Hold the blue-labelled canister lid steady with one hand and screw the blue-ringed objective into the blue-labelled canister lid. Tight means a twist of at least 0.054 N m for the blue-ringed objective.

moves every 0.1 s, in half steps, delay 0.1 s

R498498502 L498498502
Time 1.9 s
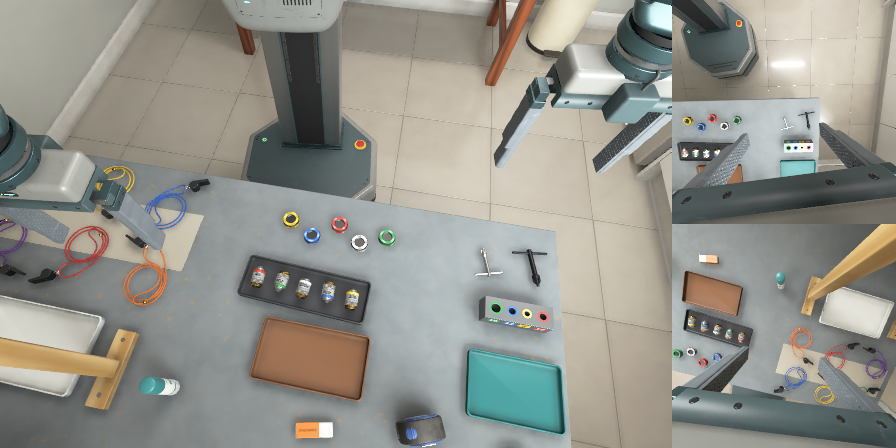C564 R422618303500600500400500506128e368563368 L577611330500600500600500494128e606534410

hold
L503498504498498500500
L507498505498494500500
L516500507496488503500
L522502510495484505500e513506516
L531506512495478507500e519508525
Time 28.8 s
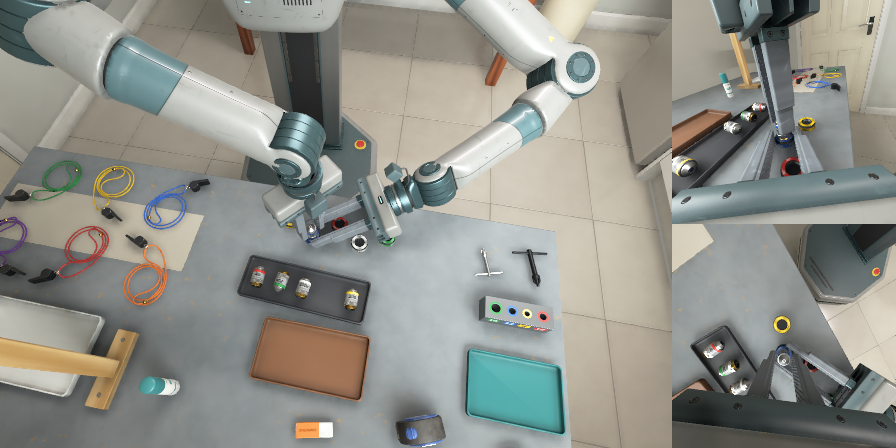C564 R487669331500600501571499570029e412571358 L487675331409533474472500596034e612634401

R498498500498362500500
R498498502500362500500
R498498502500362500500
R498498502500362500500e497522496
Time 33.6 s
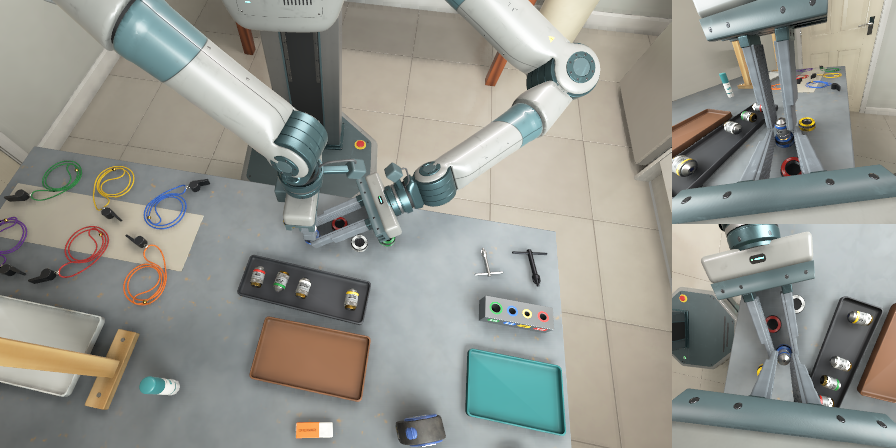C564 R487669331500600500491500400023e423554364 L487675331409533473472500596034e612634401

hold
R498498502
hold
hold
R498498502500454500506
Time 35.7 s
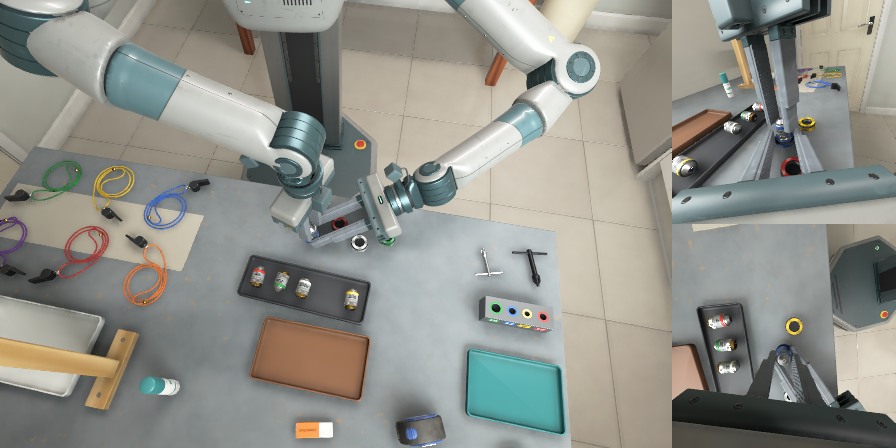C564 R487669331500600501536499593029e410574357 L487675331409533473472500596034e612634401

R496498503500358500500
R498498502500358500500
R498498500500358500500e500518498
R498500502500358500500
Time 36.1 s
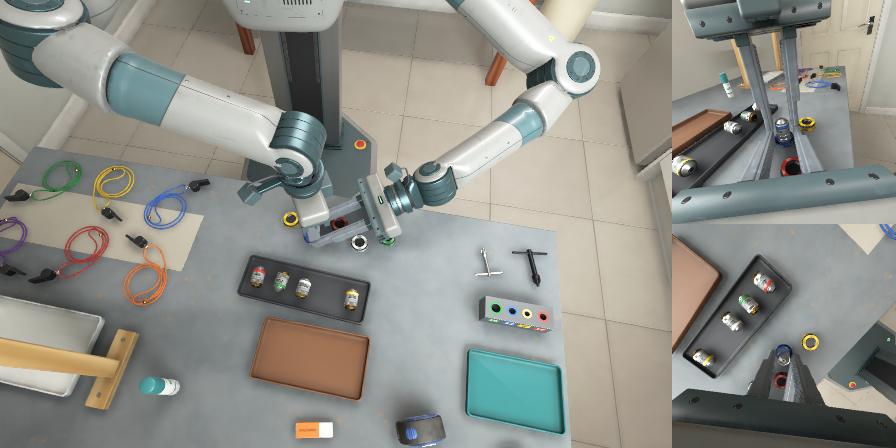C564 R487669331500600501457499590029e409578357 L487675331409533474472500596034e612634401

R498498502500358500500
R498498502500358500500
R498498500500358500500
R498498500500358500500
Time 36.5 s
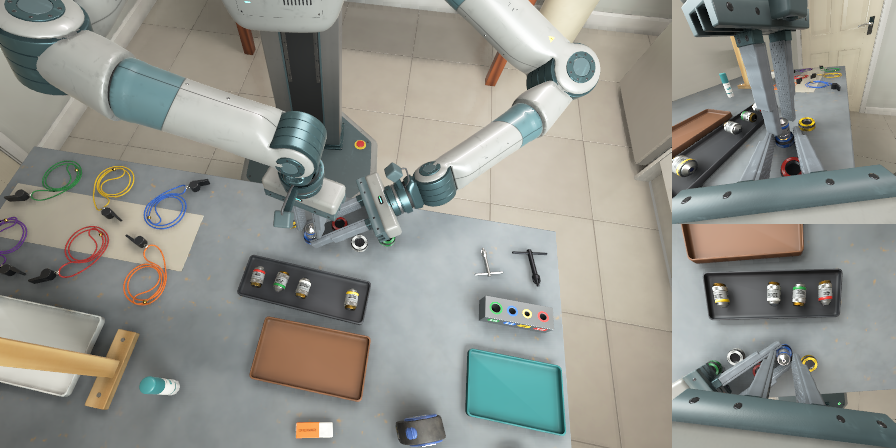C564 R487669331499600500404499529029e408581356 L487675331409533473472500596034e612634401

R498498502500358500500e500516498
R498498502498358500500
R498498502498366500500
R498498502500404500500
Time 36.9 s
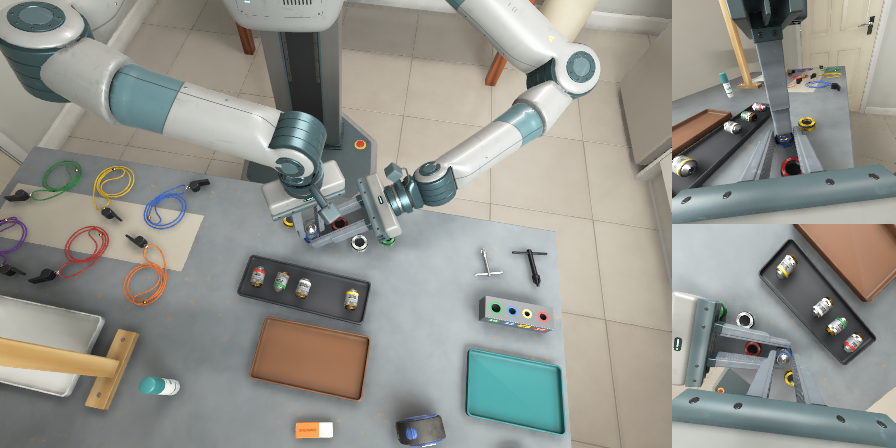C564 R487669331499600500413500450029e408583356 L487675331409533474472500596034e612634401

R498498500500454500492
R498498502500526500500
R498498502500584500500e504494501
R498498502500622500500
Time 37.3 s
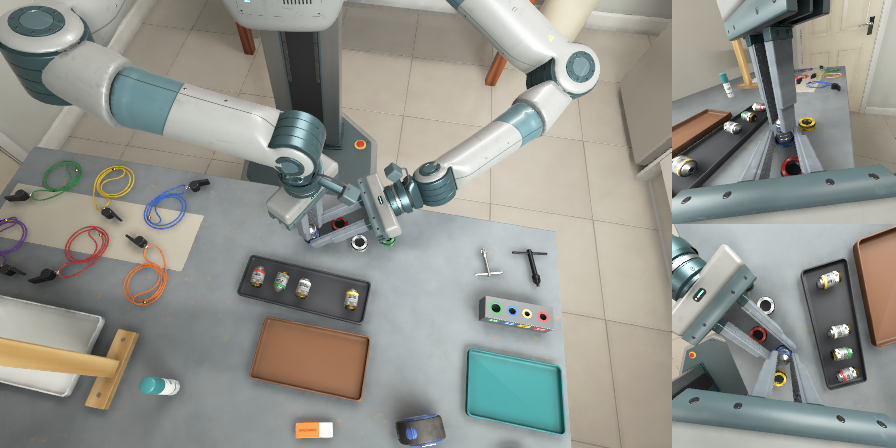C564 R487669331500600500436500423023e407585356 L487675331409533473472500596034e612634401

R498498502500638500497
R498498502500642500500
R498498502500642500500e509482502
R498498502500642500500
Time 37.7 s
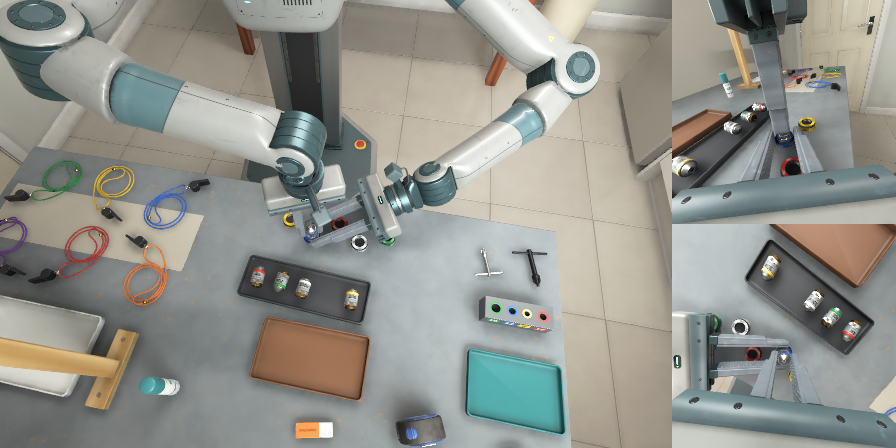C564 R487669331499600500401499486023e408583356 L487675331409533474472500596034e612634401

R498498502500642500500
R498498502500642500500
R498498502500642500500
R498498502500642500500
